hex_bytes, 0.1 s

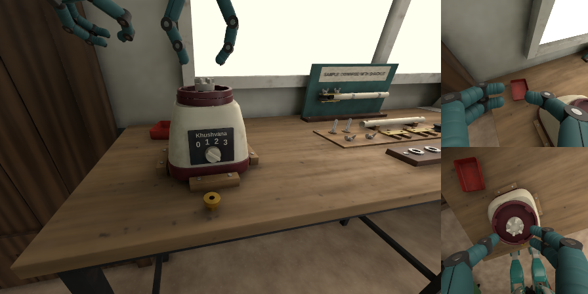R -32 -11 343, 0 100 0, 99 0 -11, 49, tips 0 -34 146, 12 32 147, -12 32 147. L -219 -39 419, 17 64 74, 97 0 -22, 29, tips 0 23 130, 12 -22 131, -12 -22 131. Base. Head 4 27. Camera 207, 0 45 89, 100 0 0

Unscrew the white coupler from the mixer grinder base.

80A80183A7FD7FD80E9CE8008008008007F18008007F1800800800800800800800C69800800800800800800800800800800800800800800
